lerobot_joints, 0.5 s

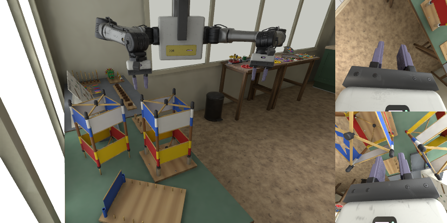R joints 105 35 -107 75 100 -78 27, 656 -241 391, 14 3 -99, 20 -98 0, 32. L joints 92 54 -86 97 84 -70 18, 611 291 393, 39 -19 -90, -43 -90 0, 32. Torso joints 402. Camera 1408 -170 676, -87 5 -48, 6 100 -1
{"right_j1.pos": 104.7, "right_j2.pos": 34.5, "right_j3.pos": -107.2, "right_j4.pos": 74.9, "right_j5.pos": 100.1, "right_j6.pos": -77.6, "right_j7.pos": 27.3, "right_grip.pos": 34, "left_j1.pos": 91.8, "left_j2.pos": 54.4, "left_j3.pos": -86.4, "left_j4.pos": 97.0, "left_j5.pos": 83.8, "left_j6.pos": -70.1, "left_j7.pos": 18.5, "left_grip.pos": 34, "t1.pos": 402.2}

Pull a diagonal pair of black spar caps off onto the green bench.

{"right_j1.pos": 103.9, "right_j2.pos": 34.5, "right_j3.pos": -107.4, "right_j4.pos": 75.0, "right_j5.pos": 99.7, "right_j6.pos": -77.1, "right_j7.pos": 27.5, "right_grip.pos": 34, "left_j1.pos": 92.9, "left_j2.pos": 36.9, "left_j3.pos": -87.7, "left_j4.pos": 86.5, "left_j5.pos": 80.6, "left_j6.pos": -70.9, "left_j7.pos": 27.4, "left_grip.pos": 34, "t1.pos": 401.9}
